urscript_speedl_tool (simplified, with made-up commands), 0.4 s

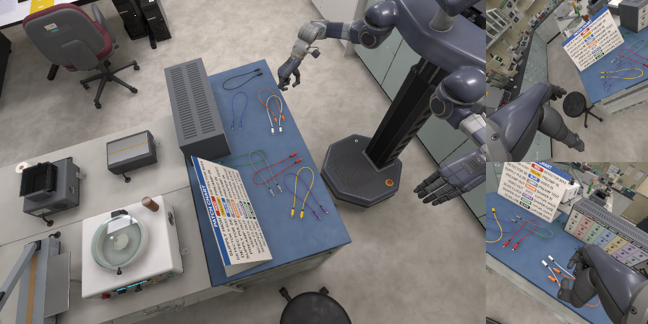R 96 952 853, 11 96 -24, -91 0 -41, 11, tips 18 28 107, 17 66 108, 6 43 75, -10 40 66, -21 39 60. L 439 731 284, 0 100 0, 92 0 40, 96, tips 15 12 123, 21 -106 124, 4 -106 125, -13 -107 122, -28 -104 102. Base. Camera 1994, -11 88 46, 99 12 0

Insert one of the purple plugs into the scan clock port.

right: speedl(in_tool([0.003, 0.001, 0.001, 0.00, 0.00, 0.00]), a=5)
right: rq_move(224)
right: set_thumb([0.000, 0.000, 0.000])
right: set_index([0.000, 0.000, 0.000])
right: set_middle([0.000, 0.000, 0.000])
right: set_ring([0.000, 0.000, 0.000])
right: set_little([0.000, 0.000, 0.000])
left: speedl(in_tool([-0.004, -0.002, 0.002, 0.00, 0.00, 0.00]), a=5)
left: rq_move(0)
left: set_thumb([0.000, 0.000, 0.000])
left: set_index([0.000, 0.000, 0.000])
left: set_middle([0.000, 0.000, 0.000])
left: set_ring([0.000, 0.000, 0.000])
left: set_little([0.000, 0.000, 0.000])
set_base([0.125, 0.148, -0.089])
